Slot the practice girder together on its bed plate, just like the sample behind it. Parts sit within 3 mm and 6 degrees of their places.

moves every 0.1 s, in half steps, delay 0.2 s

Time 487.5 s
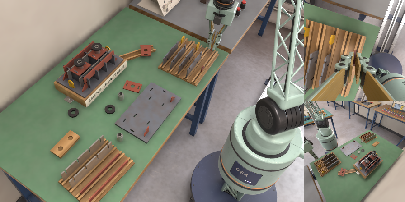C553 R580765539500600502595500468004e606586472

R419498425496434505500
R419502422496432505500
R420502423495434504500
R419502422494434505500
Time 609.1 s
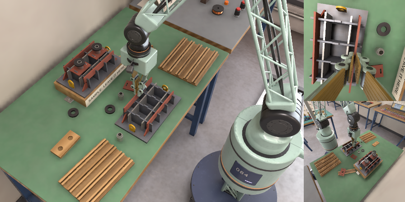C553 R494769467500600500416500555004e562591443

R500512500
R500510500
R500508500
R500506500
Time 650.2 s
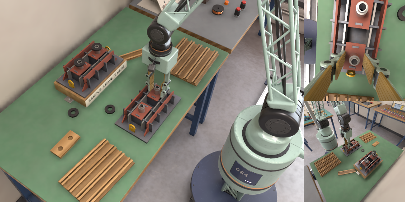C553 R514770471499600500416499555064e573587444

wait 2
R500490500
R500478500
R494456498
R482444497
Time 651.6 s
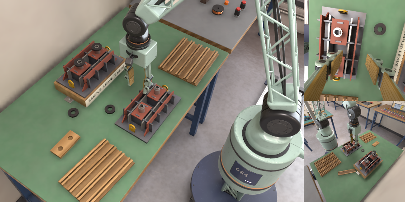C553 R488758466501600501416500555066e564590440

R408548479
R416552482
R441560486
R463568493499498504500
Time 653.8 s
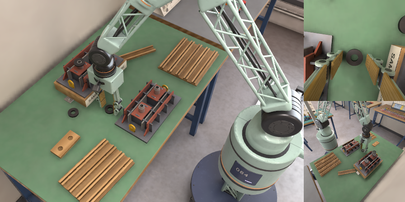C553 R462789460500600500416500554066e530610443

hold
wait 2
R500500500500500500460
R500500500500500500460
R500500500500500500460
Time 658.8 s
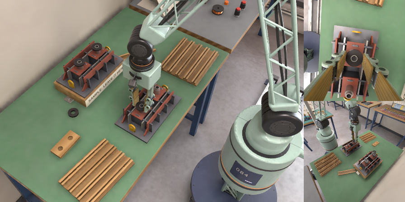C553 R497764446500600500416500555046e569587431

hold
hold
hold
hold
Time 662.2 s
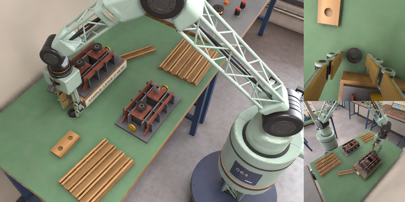C553 R421784454500600500416500554066e512626439

R500522500
R500524500
R500520500
R500514500
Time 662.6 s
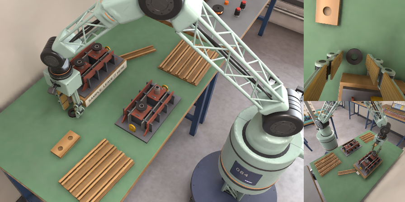C553 R421788454500600500416500554066e510627439

hold
hold
hold
hold
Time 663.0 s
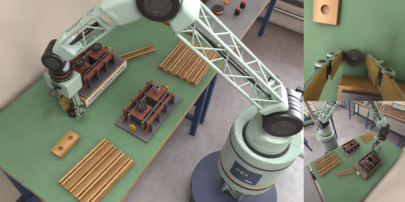C553 R421790454500600500416500554066e509628439

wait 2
R499500502500500500460
R500500500500500500460
R500500500500500500460
R500500500500500500460
R500500500500500500460
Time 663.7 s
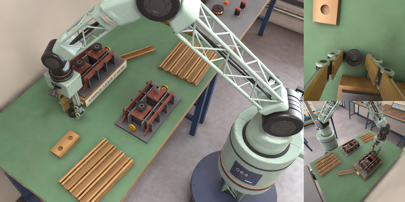C553 R421790454500600500416500554050e509628439

R500500500500500500490
R500500500500500500490
R500500500500500500490
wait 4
R500490500
R500476500
R500454500
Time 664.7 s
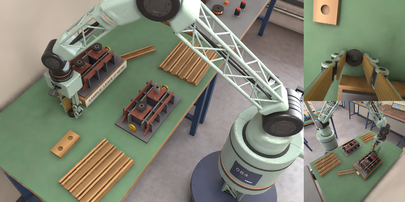C553 R421790454500600500416500554046e510628439

R504436501
R524424505
R546420509
R562426511
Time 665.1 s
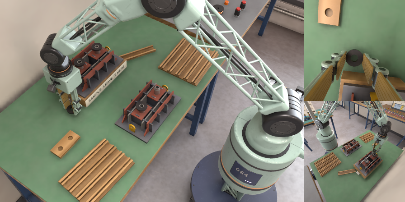C553 R423777454500600500416500554046e516621439

R570432513
R584452515
R596472519
R603486519
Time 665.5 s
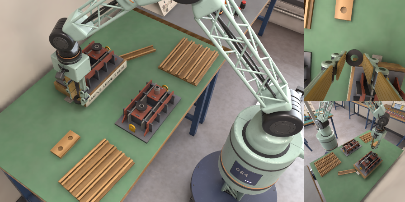C553 R435764457498600500416498554046e532608439

R606486519
R606484519
R604484520
R604486520
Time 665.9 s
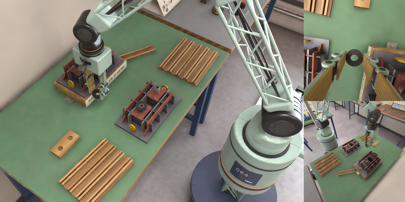C553 R456760461498600500416498554046e548598440

R607486520
R607486520501502496500
R607486520
R607486520
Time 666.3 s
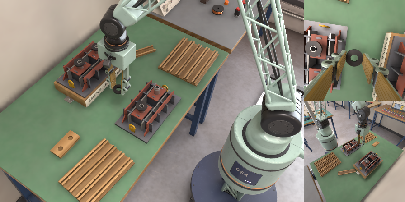C553 R481757465498600500416498555046e564590440

R603488519
R594494518
R581504515
R562516514
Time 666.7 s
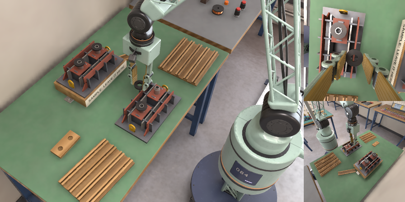C553 R500755469497600500417498555046e580584439

R546524509
R528522506
R516514502
R507508500
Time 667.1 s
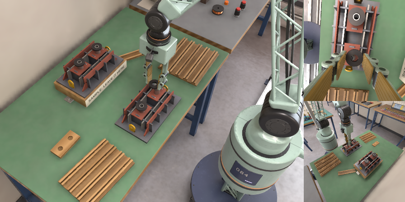C553 R512758471499600500417499555046e583583440

hold
hold
R500498500
hold
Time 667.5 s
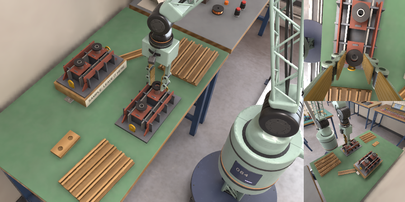C553 R514759471500600500416500555046e582584440

hold
R499506502
R499510502
R499512502
R500510500
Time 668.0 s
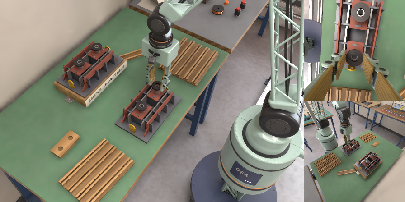C553 R514761471500600500416500555046e581584441

R500510500
R500510500
R500510500
R500508500
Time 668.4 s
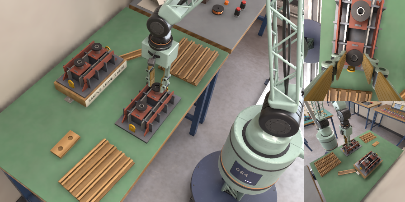C553 R514763471500600500417500555046e579585441

hold
R500502500
hold
hold
R500500500
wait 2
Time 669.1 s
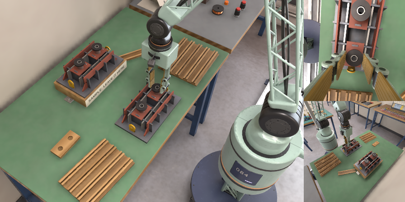C553 R514764471500600500417500555046e579585442

hold
R500500500500500500533
hold
hold
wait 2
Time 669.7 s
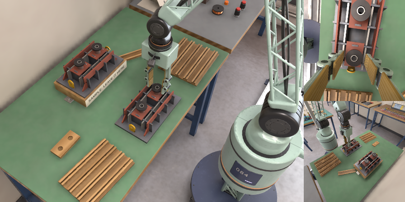C553 R514764471500600500417500555074e579585442

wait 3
R500494500
R500484500
R500464500
R500446500
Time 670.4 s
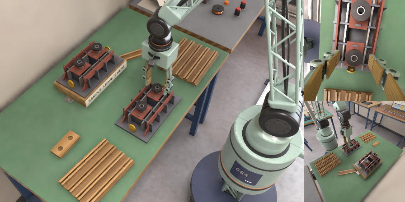C553 R514763471500600500417500555080e580585441

R500430500
R500422500
R500422500
R500432500
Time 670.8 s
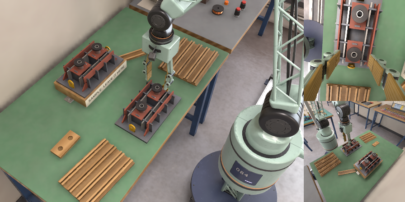C553 R514751471499600501417499555080e591581436

R500446500
R500458500
R500472500
R500484500
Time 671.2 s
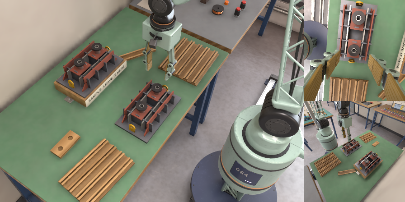C553 R514736471499600501417499555080e599579433

R500494500
R499498502
hold
hold
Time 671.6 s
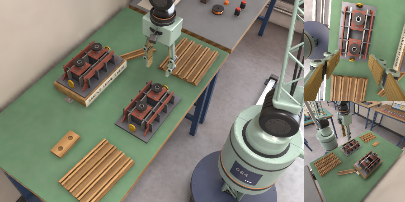C553 R514734471500600500417499555080e600579432

hold
hold
hold
hold
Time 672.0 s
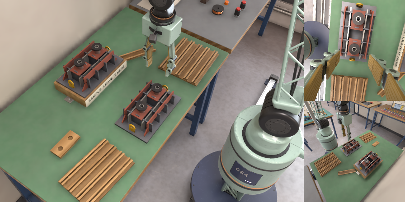C553 R514734471500600500417500555080e600579432

hold
hold
hold
hold
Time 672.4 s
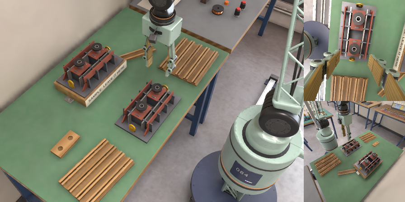C553 R514734471500600500417500555080e600579432

done
